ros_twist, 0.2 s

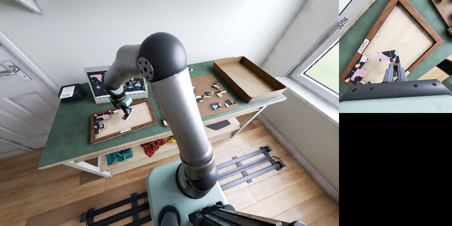R 472 251 90, 0 0 -100, -65 -76 0, 11. Base. Camera 3 128 631, 57 -18 -80, -30 -95 0

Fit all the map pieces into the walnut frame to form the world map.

twist: {linear: {x: 0.017, y: 0.122, z: -0.004}, angular: {x: -0.01, y: 0.01, z: -0.71}}
gripper: {position: 0.000}
cmd_vel: {linear: {x: 0.000, y: 0.000}, angular: {z: 0.00}}
